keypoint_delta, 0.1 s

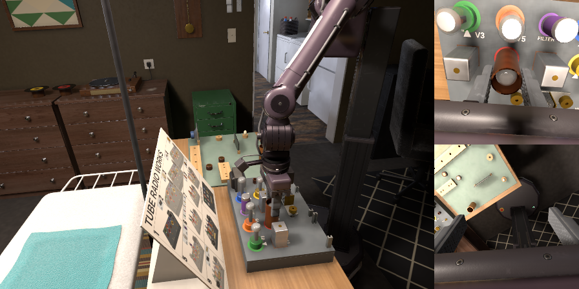R 71 21 1226, 0 100 0, 37 0 93, 110. L 126 486 563, 0 100 0, -10 0 99, 37. Base. Camera 595, -2 46 89, 100 5 0

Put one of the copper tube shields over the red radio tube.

R499500499 L500501500499501508500501490 B500500500
